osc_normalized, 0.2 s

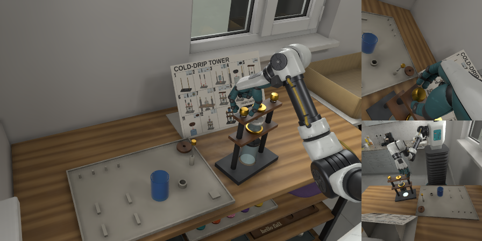R 571 -347 274, 1 0 -100, 86 52 0, 33, tips 16 23 124, 24 71 125, 6 71 125, -10 40 64, -21 39 59. Base. Camera 11 274 825, 66 -45 -60, -54 -84 4

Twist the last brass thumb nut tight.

[-0.002, -0.003, 0.001, 0.000, 0.000, 0.000, 0.44, -0.007, 0.040, 0.000, 0.000, -0.035, 0.000, 0.000, -0.041, 0.000, 0.000, 0.000, 0.009, -0.001, 0.000, 0.006, 0.000, 0.000, 0.000]
